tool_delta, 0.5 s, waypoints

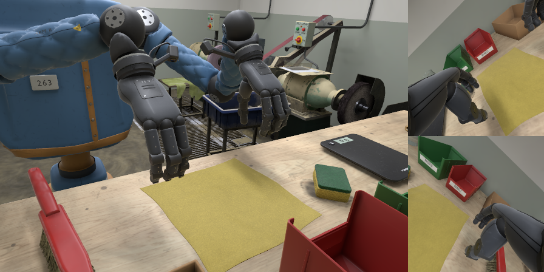R -55 232 397, 1 100 -1, 55 -1 -83, 55, tips 16 11 123, 27 83 124, 6 82 124, -16 83 121. L 125 233 575, 1 100 -1, -55 1 83, 55, tips 17 -11 124, 27 -83 125, 6 -82 124, -16 -83 121. Camera 360, 2 42 91, 100 -4 0

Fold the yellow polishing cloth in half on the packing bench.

R534515572500500498500t500500500i500500500m500500500r500500500 L507442570500500498501t500500500i500500500m500500500r500500500
